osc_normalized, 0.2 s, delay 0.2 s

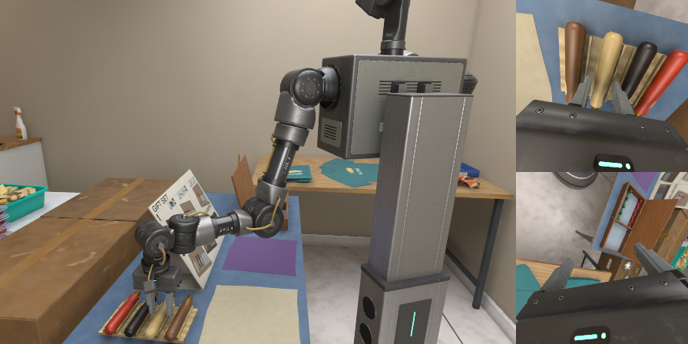R 677 -194 440, -14 43 -89, -28 85 45, 110. L -28 672 41, 5 -2 -100, 39 92 0, 37. Base. Camera -805 635 622, 93 -26 -27, -27 -96 1

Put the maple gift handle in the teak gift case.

[0.000, 0.000, 0.000, 0.000, 0.000, 0.000, -1.00, 0.000, 0.000, 0.000, 0.000, 0.000, 0.000, 0.33, 0.000, 0.000, 0.000]
